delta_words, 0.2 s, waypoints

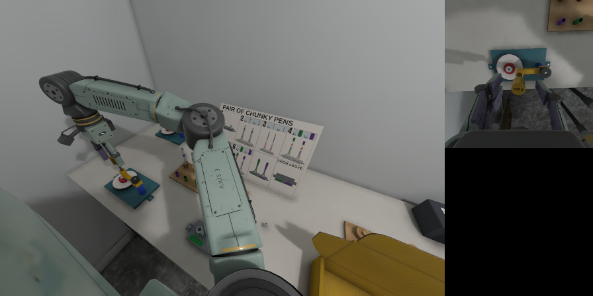R -390 369 386, 0 100 0, 85 0 -53, 65. Base. Camera 1344, 0 64 77, 100 0 0

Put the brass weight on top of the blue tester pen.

R up 17 near 1 tipleft 1
